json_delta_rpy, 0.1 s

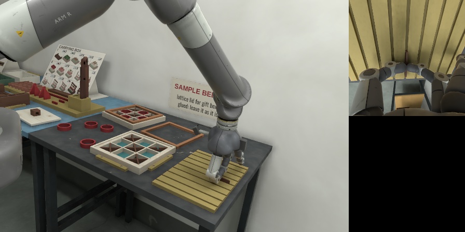R 697 -56 19, 9 5 -100, 87 49 10, 0, tips 0 -13 157, 30 122 159, 0 9 159, -30 118 162. Camera 175 -613 447, 49 81 -31, 87 -48 11

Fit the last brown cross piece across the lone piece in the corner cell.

{"arm": {"index": {"index_x": 0.0, "index_y": -2.6, "index_z": 1.8}, "ring": {"ring_x": 0.0, "ring_y": -2.1, "ring_z": 1.6}}}
